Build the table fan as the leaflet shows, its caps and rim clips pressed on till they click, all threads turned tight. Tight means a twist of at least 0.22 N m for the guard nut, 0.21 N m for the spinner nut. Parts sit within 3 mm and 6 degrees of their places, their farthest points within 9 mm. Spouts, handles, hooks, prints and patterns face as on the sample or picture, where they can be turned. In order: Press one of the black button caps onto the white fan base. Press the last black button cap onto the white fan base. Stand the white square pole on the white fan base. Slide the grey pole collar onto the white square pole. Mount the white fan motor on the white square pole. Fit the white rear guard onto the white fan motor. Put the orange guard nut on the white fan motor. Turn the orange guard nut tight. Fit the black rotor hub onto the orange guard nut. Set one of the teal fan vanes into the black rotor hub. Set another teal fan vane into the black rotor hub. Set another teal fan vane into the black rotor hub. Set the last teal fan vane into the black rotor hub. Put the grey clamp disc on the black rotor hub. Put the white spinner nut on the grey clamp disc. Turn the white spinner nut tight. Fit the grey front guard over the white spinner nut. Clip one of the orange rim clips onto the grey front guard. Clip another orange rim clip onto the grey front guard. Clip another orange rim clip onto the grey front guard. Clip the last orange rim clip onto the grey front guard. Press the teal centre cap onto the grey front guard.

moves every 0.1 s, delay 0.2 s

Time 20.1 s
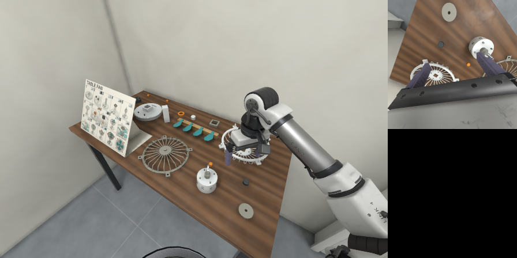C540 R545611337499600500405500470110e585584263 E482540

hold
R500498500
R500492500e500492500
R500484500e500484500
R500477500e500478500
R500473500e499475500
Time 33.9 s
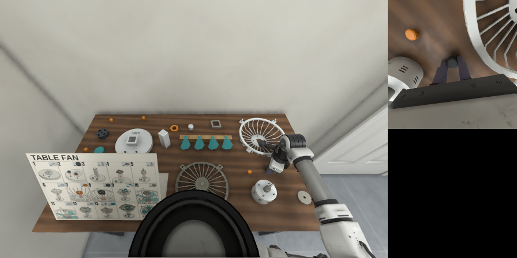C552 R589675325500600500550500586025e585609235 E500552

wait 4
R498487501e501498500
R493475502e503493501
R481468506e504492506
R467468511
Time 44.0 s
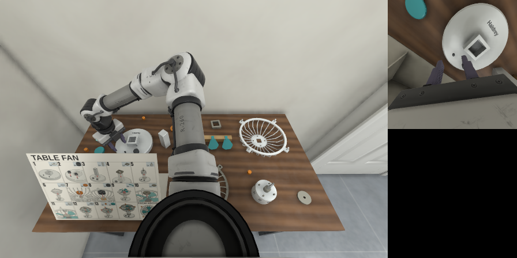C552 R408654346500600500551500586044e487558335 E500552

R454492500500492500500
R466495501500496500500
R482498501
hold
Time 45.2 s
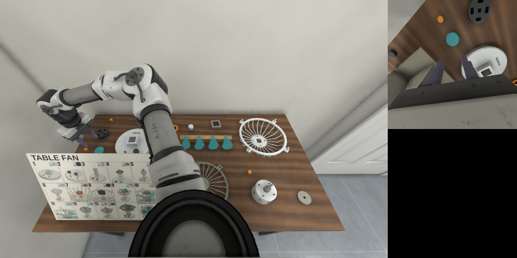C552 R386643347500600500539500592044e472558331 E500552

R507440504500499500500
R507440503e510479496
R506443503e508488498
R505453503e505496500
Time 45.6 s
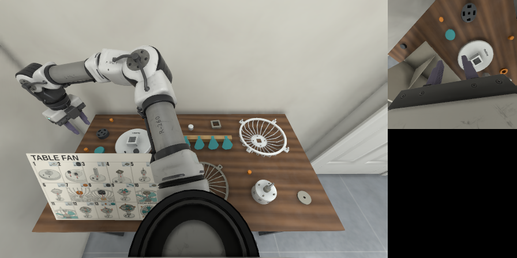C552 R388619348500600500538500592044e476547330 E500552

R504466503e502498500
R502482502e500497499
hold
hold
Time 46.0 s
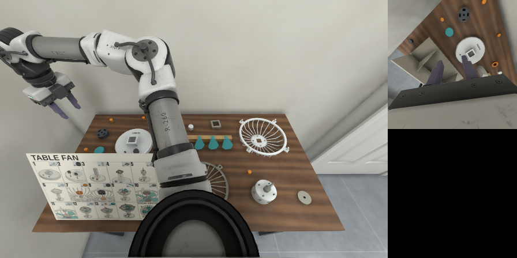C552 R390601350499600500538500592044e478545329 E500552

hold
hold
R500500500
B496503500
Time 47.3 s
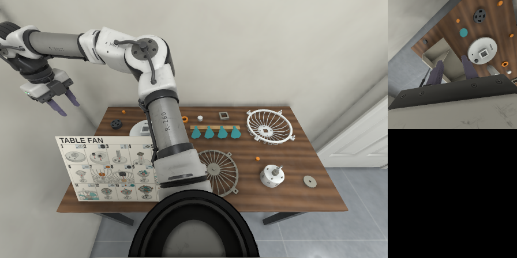C552 R390600350500600500538500592044e476545327 E500552

B447543500
B448542500
B451540500
B455537500
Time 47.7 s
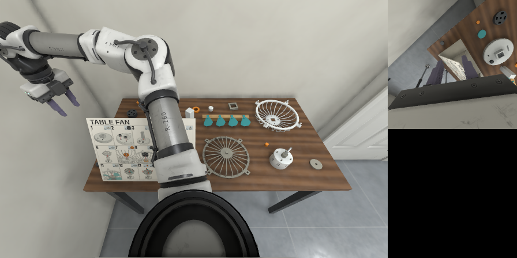C552 R390600350500600500538500592044e478545329 E500552

B460533501
B466528501
B473522500
B481516500
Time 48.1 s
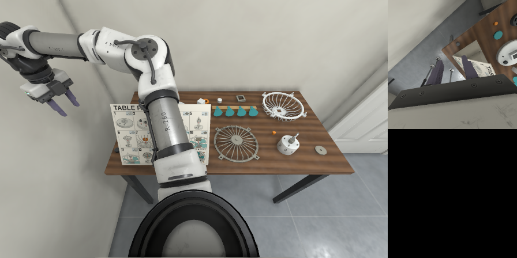C552 R390600350500600500538500592044e477545328 E500552

B489509500
hold
hold
hold
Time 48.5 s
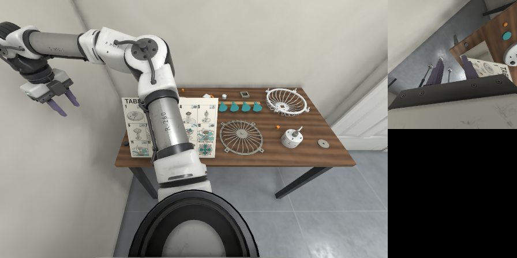C552 R390600350500600500538500592044e478545329 E500552

hold
hold
hold
hold
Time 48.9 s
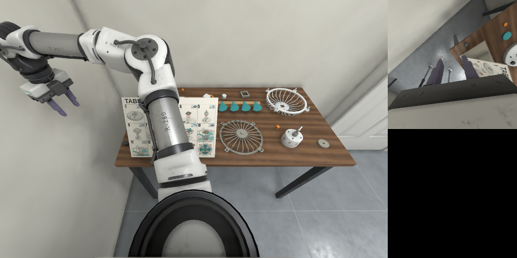C552 R390600350500600500538500592044e478545329 E500552

R505513503
R510527506500499499500
R516542510499497496500
R519549512499494494500
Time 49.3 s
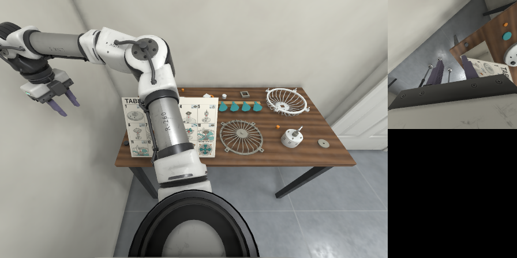C552 R392605351500600500538500593044e480547331 E500552

R521554513498493493500
R522555513498493493500
R521555514498493493500
R521555513498493493500
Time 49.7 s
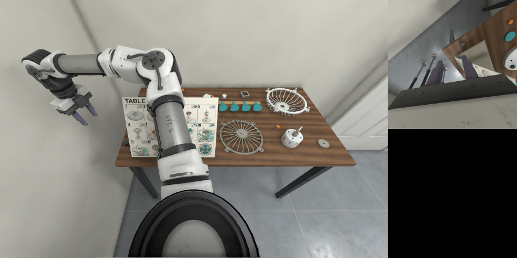C552 R399624355508600498531499595044e481557334 E500552

R520554512498493493500
R520552512498493494500
R516544510499495496500
R512532508500498498500
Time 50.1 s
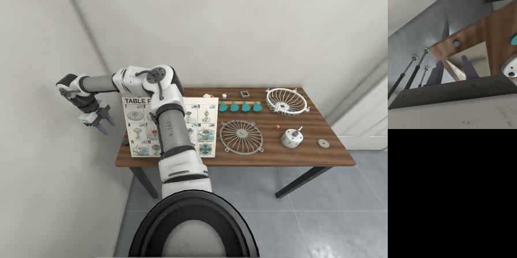C552 R408646360518598496521500598044e480568336 E500552

R506517504
hold
R500500500500500500500
hold
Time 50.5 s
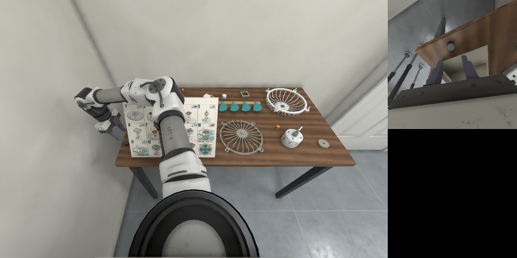C552 R412658362521598496517500598044e481573336 E500552

hold
Re494487498
Re489477496
Re486473494
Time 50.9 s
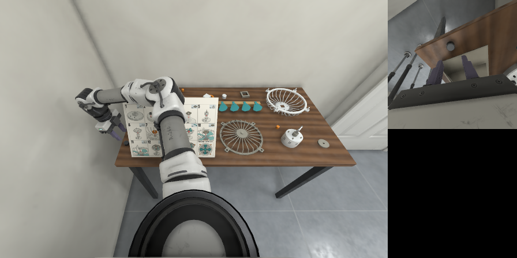C552 R412658362521598496517500598044e480571336 E500552

R499500500e485474492
Re485476491
Re485479491
Re489485493
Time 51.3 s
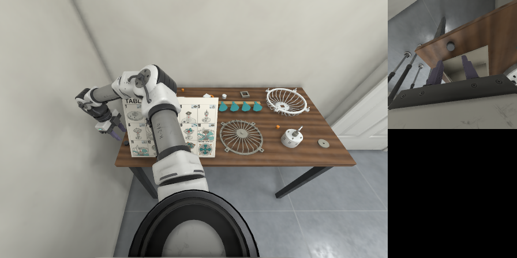C552 R412658363521598496517500599044e474560333 E500552

hold
hold
hold
R500510500e501510503
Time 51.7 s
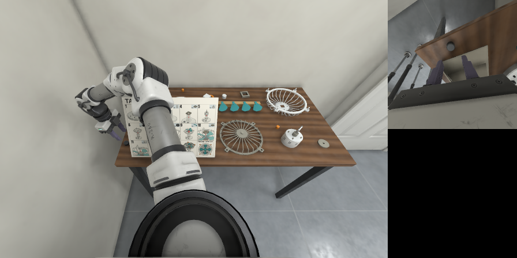C552 R412658362521598496517500599044e471557331 E500552

R500520500e503520505
R501526500500501500500e504525506
R501522500e504525506
R501513500
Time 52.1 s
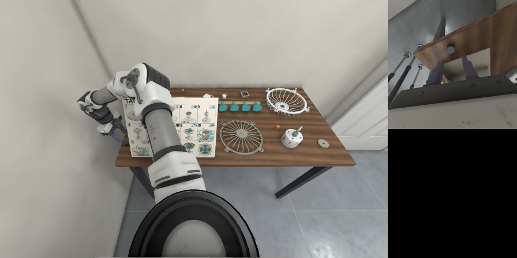C552 R412666362521598496518500598044e472563332 E500552

R500505500
hold
hold
R498510500
R497520499e498517500
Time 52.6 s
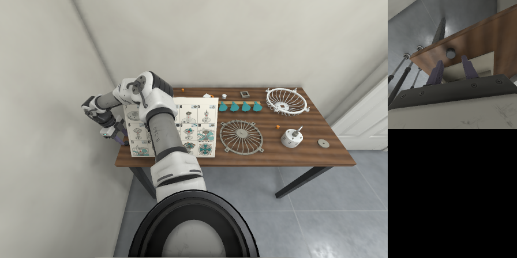C552 R412668362521598496518500598044e473567333 E500552

R498523499e499522501
R499517500e502518501
R500508500
R500503500
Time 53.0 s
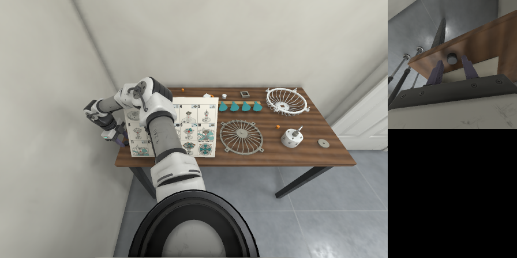C552 R411675362521598496518500598044e472574334 E500552

hold
R500500500500500500460
R500500500500500500460
R500500500500500500460
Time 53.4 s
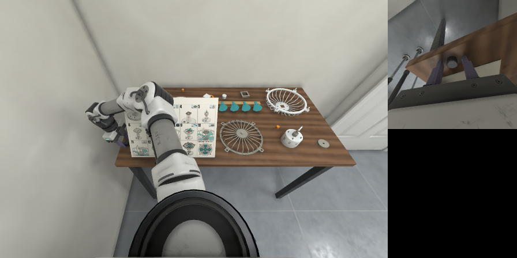C552 R411676362521598496518500598044e472575334 E500552

hold
R500500500500500500467
hold
hold
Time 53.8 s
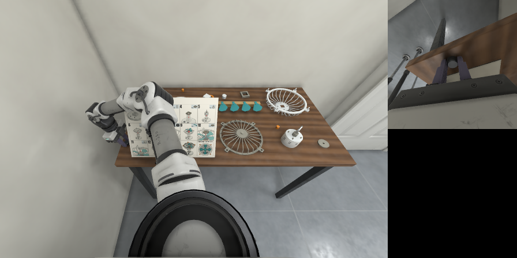C552 R411676362521598496518500598025e472575334 E500552

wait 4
R500487500
R500472500
R500455500500500502500
R501447499500500503500
R501442499500500504500
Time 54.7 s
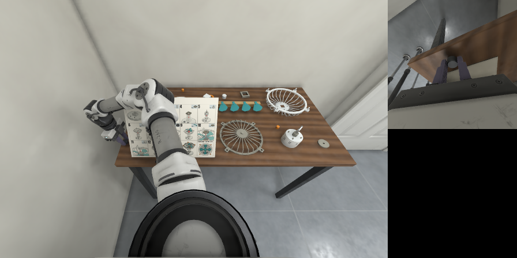C552 R411669362521598496518500598025e475569334 E500552

R502442499501500504500
R504442500501500505500
R505442500501500505500
R507442500500500505500e527479498
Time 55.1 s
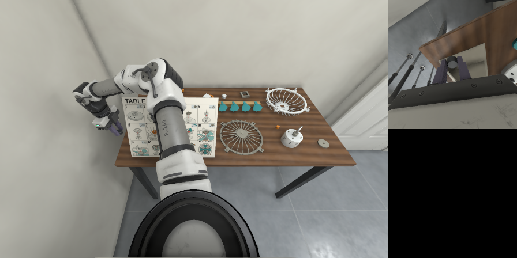C552 R412645362515599498518499598025e484554334 E500552

R508443499500500505500e531491501
R512444500500500505500e535498502
R517446500501500505500e535498501
R523448501501500505500e534496499
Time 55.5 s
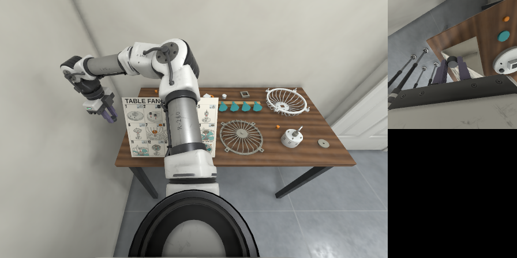C552 R414621362507600499518500598025e496547333 E500552

R525451501500500504500e532490495
R523460501e524494496
R517470501e515501499
R509485500500499500500
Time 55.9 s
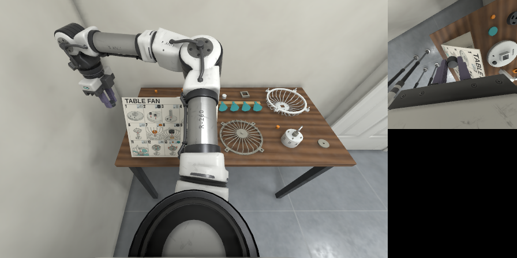C552 R424600363500600500518500598025e509544332 E500552

hold
hold
hold
hold
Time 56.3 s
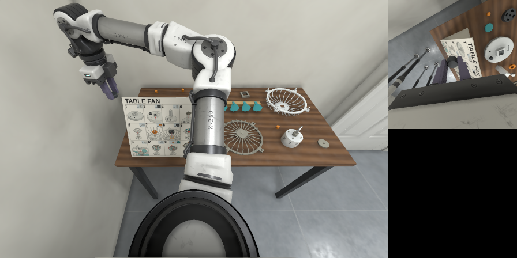C552 R427594363500600500517500598025e511545332 E500552

B501500500
B506497500
B516493500
B528488500
B539484500
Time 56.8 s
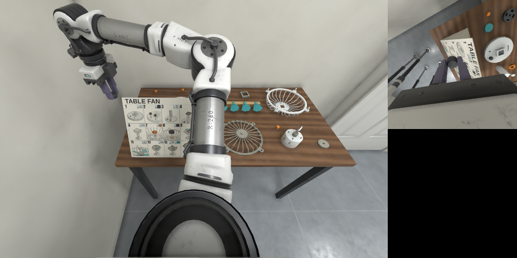C552 R427594363500600500517500598025e512545334 E500552

B548480500
B556477500
B561475500
B563473500
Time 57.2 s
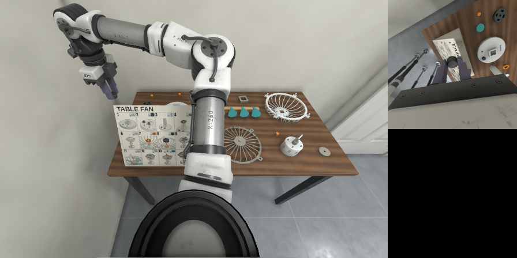C552 R427594363500600500517500598025e512545336 E500552

B562473500
B560475500
B555477500
B549480500
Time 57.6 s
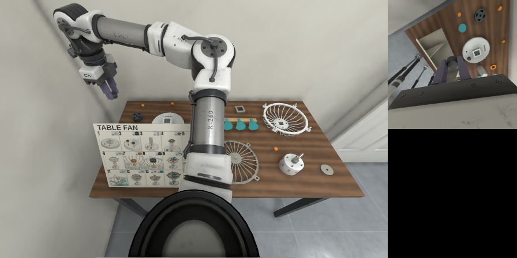C552 R427594363500600500517500598025e511545332 E500552

B540483500
B529488500
B517492500
hold
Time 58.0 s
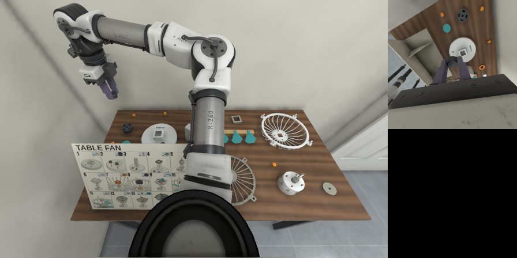C552 R427594363500600500517500598025e511545333 E500552

hold
hold
R500500500
hold
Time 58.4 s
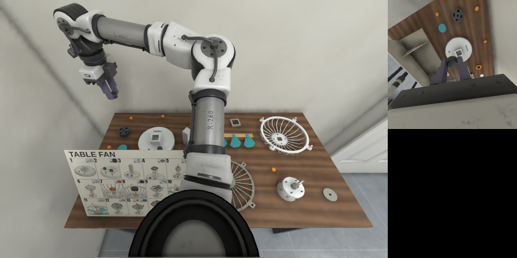C552 R427594363500600500517500598025e511545332 E500552

hold
hold
R504512497
R508527494500500499500
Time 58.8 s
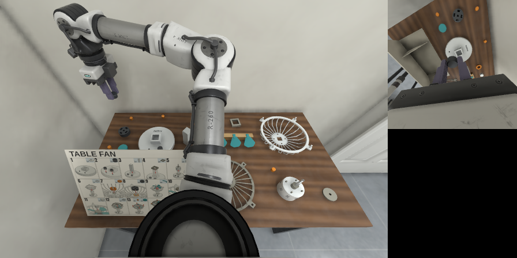C552 R427594363500600500517500598025e511545332 E500552

R513542491499500497500
R517550490499500495500
R518554488499500494500
R518555488499500494500
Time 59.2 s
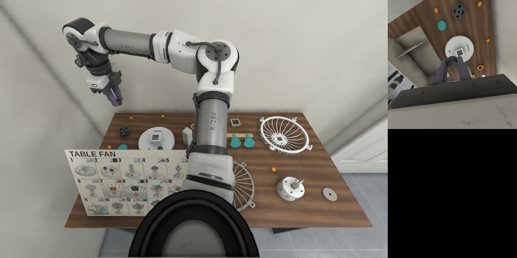C552 R431606360503600499517500599025e515551333 E500552

R518555488499500494500
R518555488499500494500
R517555488499500493500
R517555488499500493500
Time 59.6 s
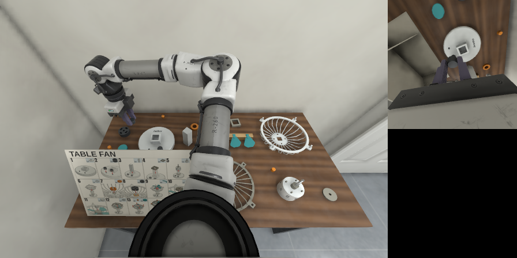C552 R439632354512599498517500599025e518559335 E500552

R517554489499500494500
R515552490499500496500
R510544493
R505533497500500499500
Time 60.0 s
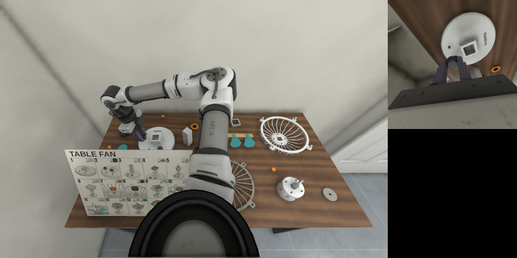C552 R445652350520598497517500599025e518568337 E500552

R501518499
hold
R500500500
hold
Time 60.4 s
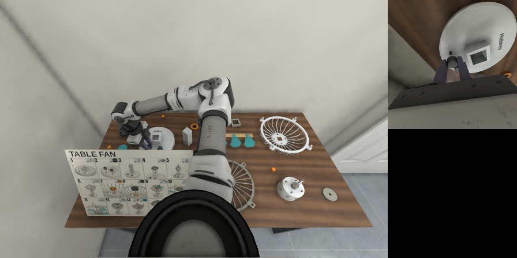C552 R447663348521598496517500599025e517573337 E500552

R500500501
R497505501
R494509500
R495508500
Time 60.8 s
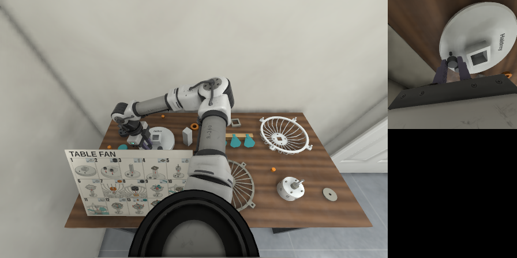C552 R446665349521598496517500599025e517573337 E500552

hold
hold
hold
hold
R499500499
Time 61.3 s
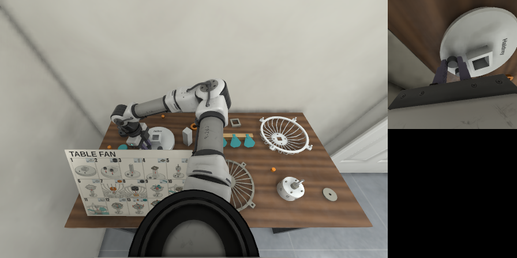C552 R445666349521598496517500599025e515575337 E500552

R499501499
R499503499
R500505500
R500505500
R500506500
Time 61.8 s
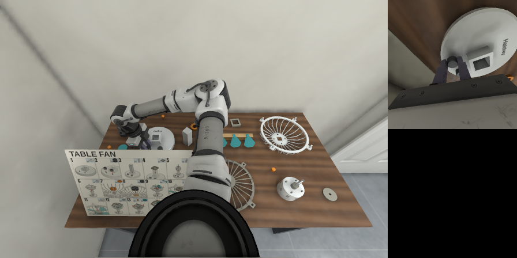C552 R445667349521598496517500599025e515575338 E500552

R500506500
R500506500
R501508500
R501510500
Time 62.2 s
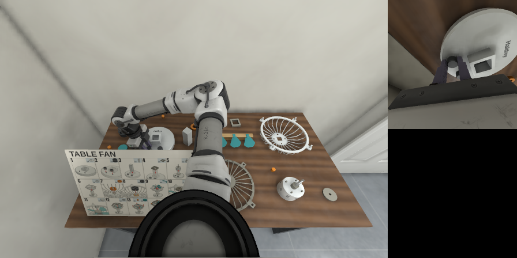C552 R445668349521598496517500599025e514576338 E500552

R501513500
R500514500
R500517500
R500502500
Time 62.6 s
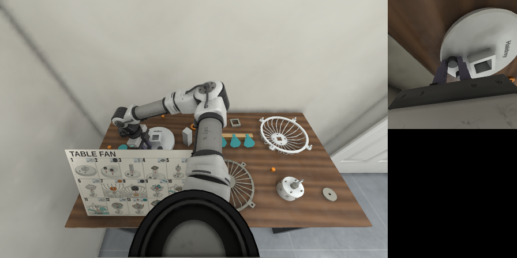C552 R445669349522598497517500599025e514577338 E500552

R500501500
hold
hold
hold
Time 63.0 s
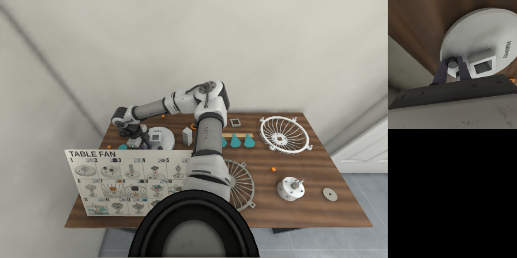C552 R445669349522598497517500599025e514576338 E500552

hold
R500500499500500500511
hold
hold
hold
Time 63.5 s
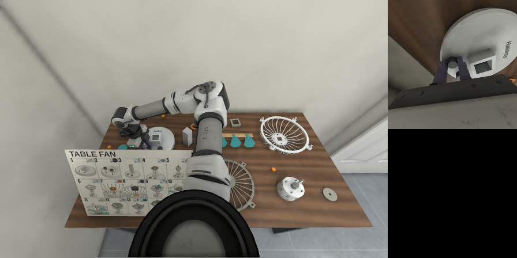C552 R445669349522598497517499599025e514576338 E500552

hold
hold
R500496500
R500484500
